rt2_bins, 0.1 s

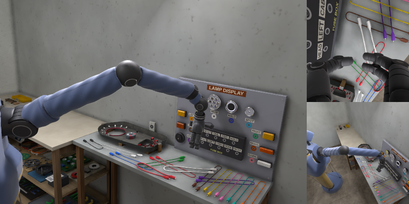R 138 -1156 147, 12 -2 -99, -83 54 -12, 22, tips 0 -23 158, 15 21 160, -15 21 160. Base. Camera -1272 -596 832, 94 -19 -28, -19 -98 4

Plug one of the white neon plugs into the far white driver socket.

0 120 114 118 127 127 134 216 128 128 128 128 128 128 128 128 128 128 128 128
